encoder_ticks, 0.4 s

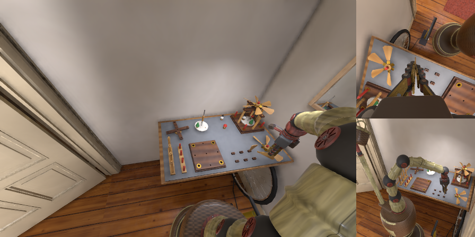R joints 42 -2 33 94 -4 52 105, 408 -358 174, -1 -7 -100, -57 82 -5, 2. Torso joints 173. Base. Camera 56 190 826, 69 2 -72, 2 -100 0
2526,2030,2420,3120,2006,2643,3247,2,173,0,0,2048

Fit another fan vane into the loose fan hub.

2677,2110,2420,3073,2300,2711,3216,0,173,0,0,2048
